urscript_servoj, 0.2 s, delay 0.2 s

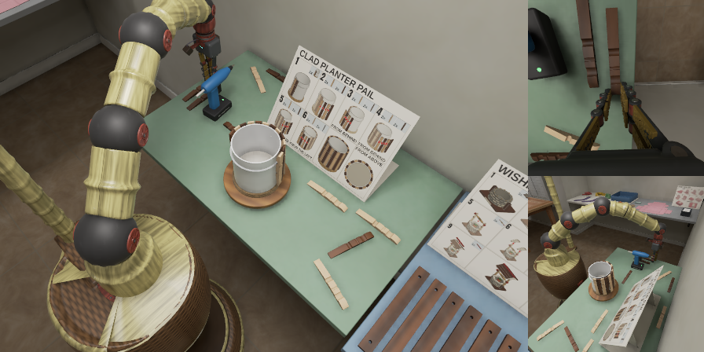R joints -33 52 8 59 0 61 34, 679 428 21, 0 -1 -100, 0 100 -1, 18. Torso joints 128. Base. Camera 23 -472 1001, 40 38 -83, 69 -72 0
servoj([-0.5835, 0.9083, 0.1461, 1.0268, -0.0047, 1.0612, 0.5847])
rq_move(219)
set_torso([0.128])
set_base([0.000, 0.000, 0.0000])

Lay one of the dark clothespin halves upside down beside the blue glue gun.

servoj([-0.5852, 0.8505, 0.1327, 1.0440, -0.0156, 1.0945, 0.5650])
rq_move(222)
